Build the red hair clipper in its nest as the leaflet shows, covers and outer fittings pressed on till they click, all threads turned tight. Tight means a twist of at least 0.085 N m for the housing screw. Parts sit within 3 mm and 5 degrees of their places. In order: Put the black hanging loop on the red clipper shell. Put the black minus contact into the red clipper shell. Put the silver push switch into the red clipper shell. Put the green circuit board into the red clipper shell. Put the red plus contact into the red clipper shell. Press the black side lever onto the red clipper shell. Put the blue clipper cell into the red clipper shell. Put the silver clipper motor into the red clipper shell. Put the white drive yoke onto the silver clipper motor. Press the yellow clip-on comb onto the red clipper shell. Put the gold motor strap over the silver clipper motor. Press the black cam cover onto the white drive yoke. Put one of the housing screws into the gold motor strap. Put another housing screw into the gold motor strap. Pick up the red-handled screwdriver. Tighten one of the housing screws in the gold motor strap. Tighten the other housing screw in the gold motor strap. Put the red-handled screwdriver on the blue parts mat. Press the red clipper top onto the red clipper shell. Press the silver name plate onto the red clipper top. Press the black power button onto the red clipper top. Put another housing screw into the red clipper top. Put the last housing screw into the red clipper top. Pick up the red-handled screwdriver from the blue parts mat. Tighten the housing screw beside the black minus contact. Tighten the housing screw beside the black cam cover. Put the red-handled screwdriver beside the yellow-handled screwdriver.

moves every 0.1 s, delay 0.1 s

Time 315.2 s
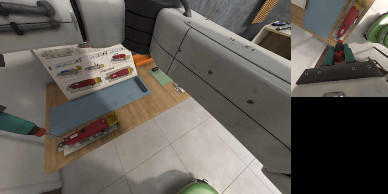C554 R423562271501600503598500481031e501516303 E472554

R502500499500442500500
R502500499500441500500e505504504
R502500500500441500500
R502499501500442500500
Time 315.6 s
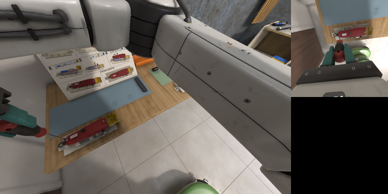C554 R424562271498600503571500571031e502519305 E472554

R502500501500446500500e503507503
R501503501500465500500
R500506500500490500500
R499505499500520500500e501499500
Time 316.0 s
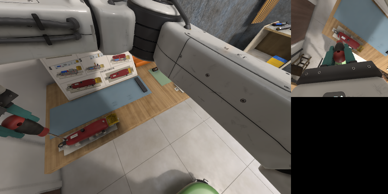C554 R424564271497600501527500596031e503521306 E472554

R499501499500543500500e500494499
R499500499500552500500
R499500499500554499500
R499500500500554499500e497496497
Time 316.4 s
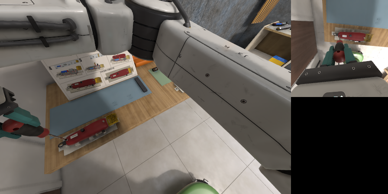C554 R424564271497600503577500564031e503520305 E472554

R499500500500554500500
R499500500500554499500e498492497
R499500501500554499500
R500500501500554499500
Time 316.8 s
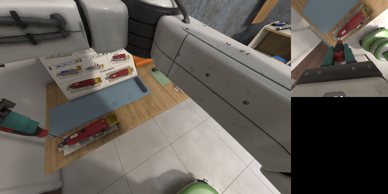C554 R423564271500600503599501489031e501518304 E472554

R500500501501554499500e497496497
R500500502500555499500
R500499502500555499500e499493498
R501499502500554499500
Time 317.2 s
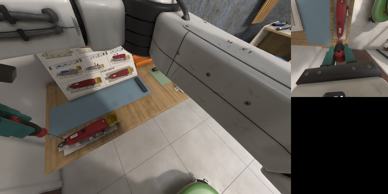C554 R423565271502600502561500421031e501517303 E472554

R501499501501550499500e501492499
R501500501500532499500
R501500501500512498500
hold
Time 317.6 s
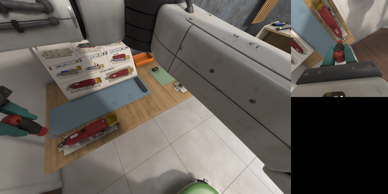C554 R423565272502600500508500400031e501515303 E472554

hold
R501499500500515499500
R501499500500529499500
R501499500500522499500
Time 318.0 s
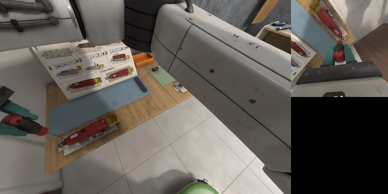C554 R423565272503600500493500400031e501515303 E472554

R501499500500508499500
hold
hold
R501499500500515499500e500495499
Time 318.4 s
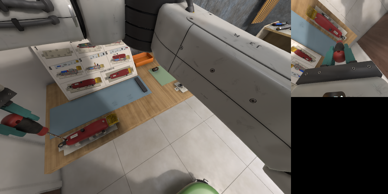C554 R423565272503600499479500402031e501514303 E472554

R502499501500528499500
R501499501500522499500
hold
hold
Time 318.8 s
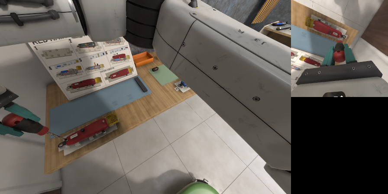C554 R423564272503600498453499411031e502513304 E472554

hold
R502499500500515499500e502495500
R502499500500528499500
R502499500500522499500
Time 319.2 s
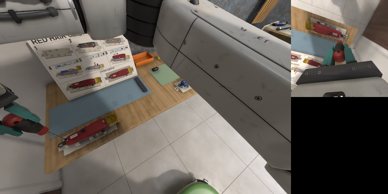C554 R423564272502600498441499419031e502512304 E472554

hold
hold
hold
R501500500500516499500
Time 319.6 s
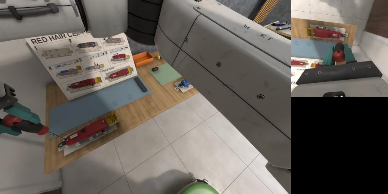C554 R423564272502600497431499428031e503511304 E472554

R501500500500529499500
R501500501500522499500e502494500
hold
R501500500
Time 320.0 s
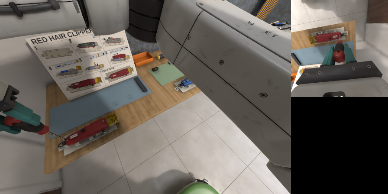C554 R423564273501600496414499450031e503510304 E472554

hold
R501500500501502499500
R501500500501515499500
R502500500501527499500
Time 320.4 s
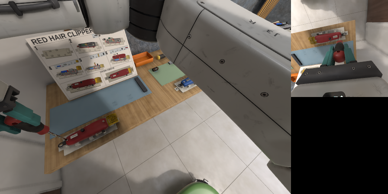C554 R423564273501600497412499453031e503510304 E472554

R502500500501521500500
hold
R500500500500501499500
hold
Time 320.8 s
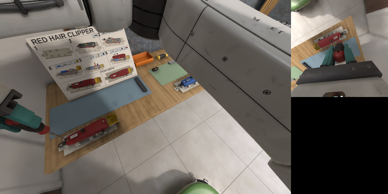C554 R424564273500600497403499475031e505509305 E472554

hold
R501500500501515499500
R502500500500528499500e503492500
R502500500500522499500
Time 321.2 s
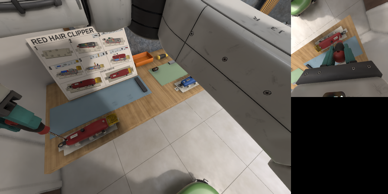C554 R424564272500600496401500490031e504509304 E472554

hold
R501500500501501499500
hold
hold
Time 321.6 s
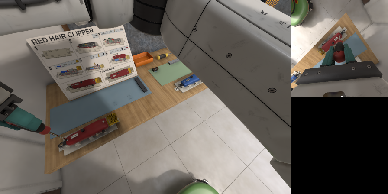C554 R424564272499600496400499503031e505507305 E472554

R501500500500515499500
R501500500500528499500
R501500500501522499500
hold
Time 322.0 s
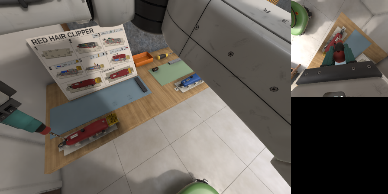C554 R424564272498600496404499527031e506507305 E472554

hold
hold
R501495500500498499500
R501491501501493499500
R500492500501475500500e498498498
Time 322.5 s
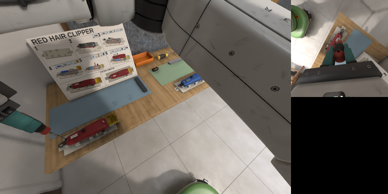C554 R424564272499600496404500529031e506506305 E472554

R498496500500457500500e496504498
R498499500500448500500e495509499
R498500500500446500500
R499500499500445500500e493510498
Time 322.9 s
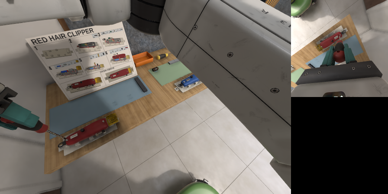C554 R424562273501600497403500476031e504507304 E472554

R498500499500446500500
R499500499500446500500e495507498
R499501499500449500500
R499503499500468500500
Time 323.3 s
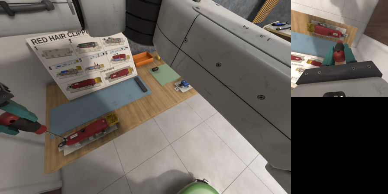C554 R423562272503600498449500414031e502512303 E472554

R500506500500491500500
R501505500500517500500
R501502501500534500500e502496501
R501500501500526500500
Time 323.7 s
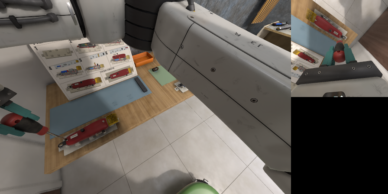C554 R423564272503600499465500406031e501514303 E472554

R501500500500510499500
hold
R501500500
R501500500500503500500
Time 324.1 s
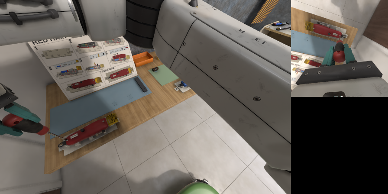C554 R423564272503600498445500417031e502513304 E472554

R501500501500516500500
R501500501500527499500e502494500
R501500501500520499500
R501500500501508499500
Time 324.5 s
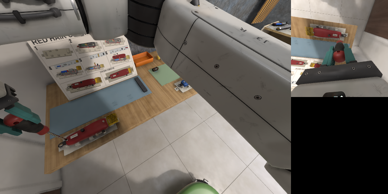C554 R423564273502600497428499430031e503512304 E472554

hold
hold
R501500501500515499500
R502499501500528499500
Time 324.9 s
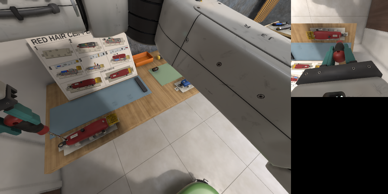C554 R423564273502600497423499436031e503511304 E472554

R502499500501522499500
hold
hold
hold
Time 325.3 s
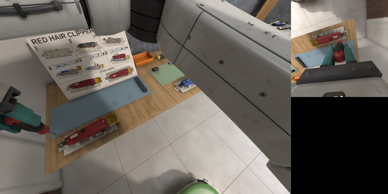C554 R424564273501600497409500459031e504511304 E472554

R501500500500515499500
R501500500500528499500e503493500
R501500500500522500500
R501500500
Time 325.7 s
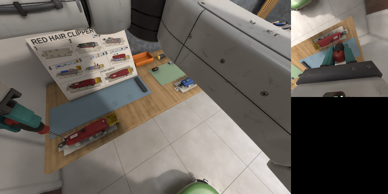C554 R424564273500600496402500479031e504510304 E472554

hold
hold
R501500500501515499500
R502500500501528499500
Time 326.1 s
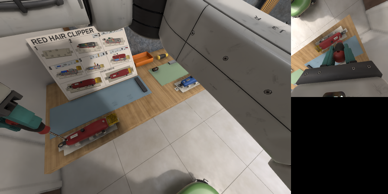C554 R424564273500600496401499486031e505509305 E472554

R502500500500522499500
R501500501
hold
R501500500501500499500
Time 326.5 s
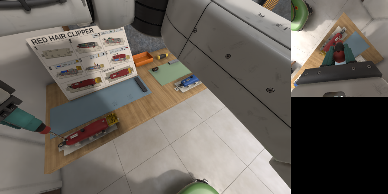C554 R424564273499600496401499513031e505508305 E472554

hold
hold
R501500500501515499500e500493498
R501500500501528499500
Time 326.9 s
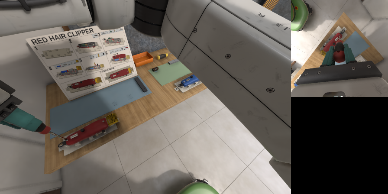C554 R424564273499600496401499514031e505508305 E472554

R501500500501522499500
hold
hold
hold
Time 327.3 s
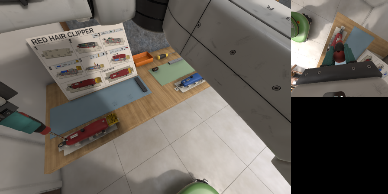C554 R424564272498600496408499540031e506506305 E472554

R501495500501498499500
R501491500501493499500
R500492500500475500500
R499496501500457500500e496506499
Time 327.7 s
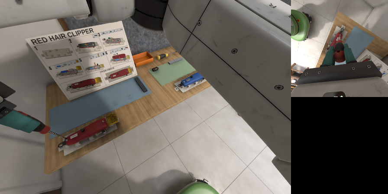C554 R424563273499600497407500536031e506505304 E472554

R498499501500448500500e495509499
R498499499500446500500
R499500499500445500500e493509498
R498500499500445500500
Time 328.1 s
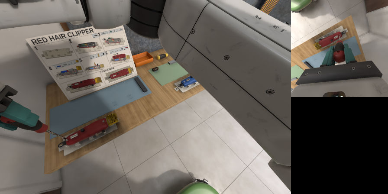C554 R424562273501600497406500467031e504509304 E472554

R498500499500446500500e493508497
R499501500500450500500
R500504500500468500500
R500507500500491500500
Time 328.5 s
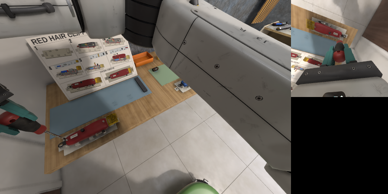C554 R423562273503600498456500410031e502513303 E472554

R500505499500517500500e502499501
R501502500500534500500e503493501
R501500501500526500500
R501500501500510499500
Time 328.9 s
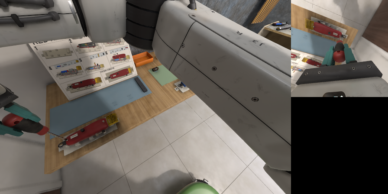C554 R423564273502600498439500421031e502513304 E472554

hold
hold
R502500500501515500500
R502500500501528499500
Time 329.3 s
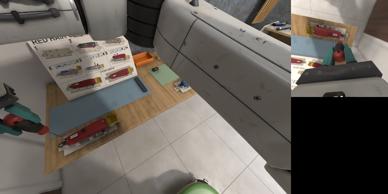C554 R423564273502600497436499423031e502513304 E472554

R501500501500522499500
hold
hold
R501500500501500499500
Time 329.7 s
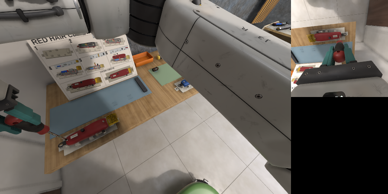C554 R423564273501600496417499444031e503512304 E472554

hold
R501500500501503499500
R501500500501515499500e501494499
R502500500501526499500
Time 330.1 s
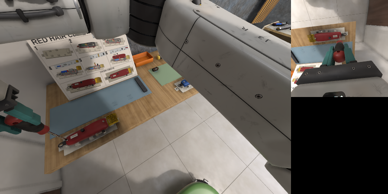C554 R423564273501600497415499447031e503512304 E472554

R502500501501521499500
hold
hold
R501500500501500499500
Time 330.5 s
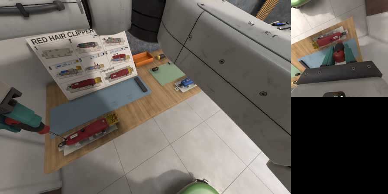C554 R424564273500600496405499469031e504511305 E472554

R501500500501502499500
R501500500501515499500
R501500500501527499500
R501500500501521499500e501494499
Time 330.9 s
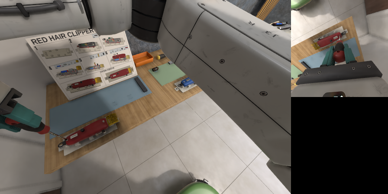C554 R424564273500600496403499478031e504510305 E472554

hold
R501500501
hold
R501500501501503499500
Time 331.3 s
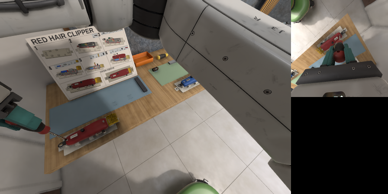C554 R424564273500600496400499496031e505509305 E472554

R501500500501516499500
R502500500501527499500
R502500500501520499500
R501500501501508499500
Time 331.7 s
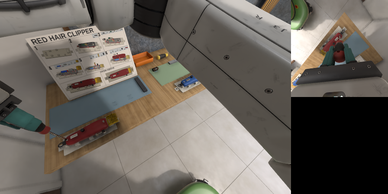C554 R424564273499600496401499517031e505509305 E472554

hold
hold
R501495500501497499500
R501491500501492499500e499492497
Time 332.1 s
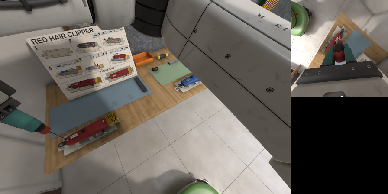C554 R424564273498600496403499524031e506508305 E472554

R499492500500475500500e496497497
R499496500500457500500e496506499
R499499500500448500500e494511499
R498499499500446500500
